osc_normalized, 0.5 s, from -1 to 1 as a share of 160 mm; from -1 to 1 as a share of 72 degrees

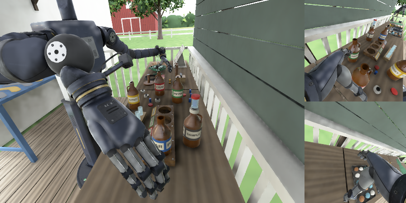R 631 -441 347, 0 0 -100, 95 -30 0, 96, tips 15 -26 115, 21 120 115, 4 120 116, -13 121 113, -28 116 93. L 329 558 221, -22 -65 -73, -95 32 0, 96, tips 15 29 113, 21 -123 113, 4 -124 114, -13 -124 110, -28 -118 92. Base. Camera 752 -597 583, -37 80 -48, 92 39 -6

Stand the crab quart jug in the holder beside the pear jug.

[0.000, 0.000, 0.000, 0.000, 0.000, 0.000, -1.00, 0.000, 0.000, 0.000, 0.000, 0.000, 0.000, 0.000, 0.000, 0.000, 0.000, 0.000, 0.000, 0.000, 0.000, 0.000, -0.056, -0.179, -0.483, 0.000, 0.000, 0.000, -1.00, 0.000, -0.053, 0.031, 0.000, 0.030, 0.021, 0.000, 0.028, 0.022, 0.000, 0.024, 0.021, 0.004, 0.044, 0.041, 0.000, 0.000, 0.000]
